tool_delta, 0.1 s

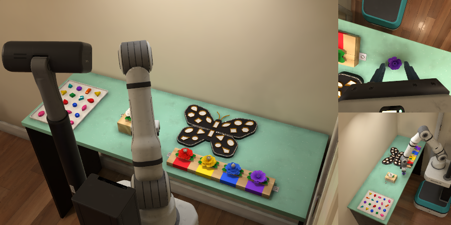R -155 1236 1207, 0 100 0, -100 0 9, 53. Base. Camera 1267, -4 66 75, 100 5 0

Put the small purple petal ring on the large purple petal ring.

R501500511 B500500500
